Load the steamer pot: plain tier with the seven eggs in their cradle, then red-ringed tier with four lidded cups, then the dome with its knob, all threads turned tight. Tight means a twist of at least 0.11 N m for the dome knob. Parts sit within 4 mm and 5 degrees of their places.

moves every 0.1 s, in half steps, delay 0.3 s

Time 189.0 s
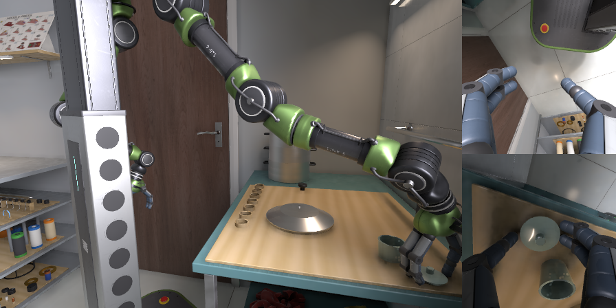C511 R600586369499600500401499484057t500461646i512536647m488536647e517498412 L393615531511599510429515431064t500541645i512460646m488460646e348506490

Rt500500499i500494500m500500499
Rt500502499i500498499m500498499
Rt500506499i500497499m500496499
Rt500509499i500496499m500494499
R498496502
R496474501t500507499
R495448507500498502500
R490414525500496500500i500495499
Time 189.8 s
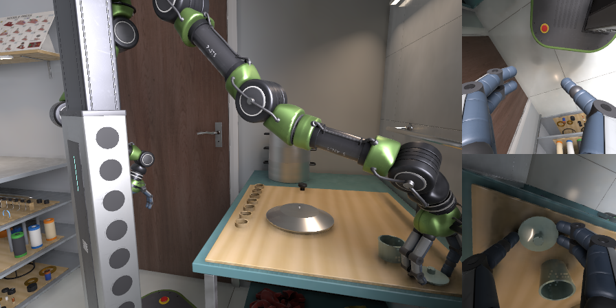C511 R600586369499600500401499484053t500463645i512533646m488533646e517498412 L393615531511599510429515431064t500541645i512460646m488460646e348506490

R479398549500492500500
R465406577500488500500
R457430596500486502500
R459468588500488502500
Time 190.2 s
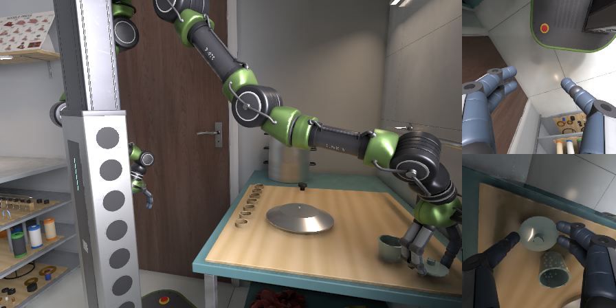C511 R600579370499600500402499483052t500463645i512533646m488533646e514502414 L393614531511599511429515431064t500541645i512460646m488460646e349506490

R470496570502490502500
R481508539
R493506519502496500500
R497500506
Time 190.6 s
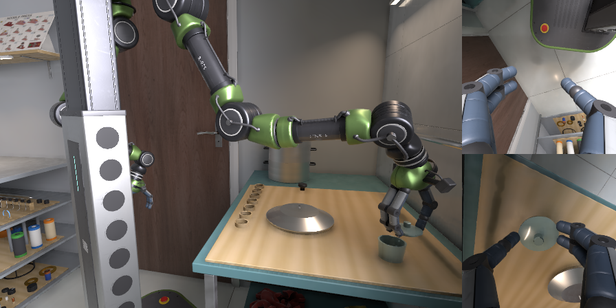C511 R594566384499600499403499476052t500463645i512533646m488533646e503511425 L393615531511599510429515431064t500541645i512460646m488460646e348506490

hold
hold
hold
hold
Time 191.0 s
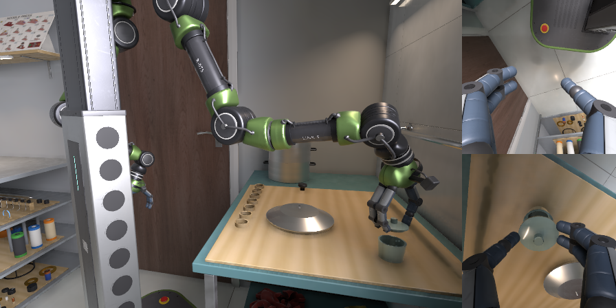C511 R592568389498600500404498473052t500463645i512533646m488533646e501513427 L393614531511599511429515431064t500541645i512460646m488460646e348506491

R498522500
R498542500
R498546500
R500532502
R500522502
